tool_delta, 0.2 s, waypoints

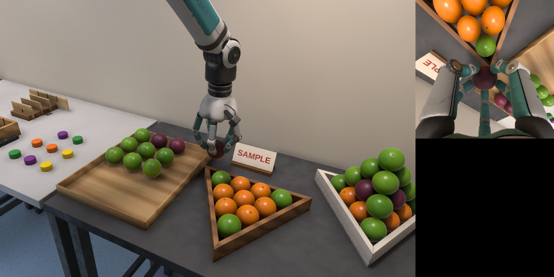R 40 430 731, 0 100 1, -83 0 56, 44, tips 0 -30 146, 29 -9 147, 17 25 146, -17 24 146, -29 -10 146. Base. Camera 1404, 2 49 87, 100 -4 0

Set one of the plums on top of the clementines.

R525453492500500500486t500511496i484505494m492488494r510487493l513504494 B500500500
